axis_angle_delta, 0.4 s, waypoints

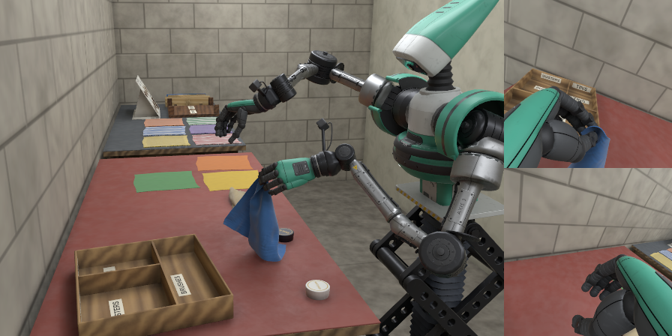R 586 -196 324, 43 3 -90, 62 -74 27, 35, tips 15 22 125, 21 71 126, 4 72 126, -13 73 121, -28 74 109. L 499 -21 242, 51 -70 -51, -84 -52 -13, 0, tips 16 -44 123, 22 -57 125, 4 -54 124, -12 -51 122, -27 -52 109. Base. Camera 741 1238 641, -15 -95 -28, -99 16 0

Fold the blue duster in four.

right position: -0.8 -1.8 -2.3; rotation: 0.83 -0.49 0.26 8.1; gripper: 3.4; thumb: 0.0 0.1 0.0; index: 0.0 0.0 0.0; middle: 0.0 0.0 0.0; ring: 0.0 0.0 0.0; little: 0.0 0.0 0.0
left position: 0.5 1.0 2.0; rotation: 0.99 -0.01 -0.17 10.5; thumb: 0.2 -1.8 -0.8; index: -0.2 1.4 -0.6; middle: 0.0 0.4 -0.2; ring: 0.0 -0.1 0.0; little: 0.0 0.0 0.0
base: 0.0 0.0 0.0
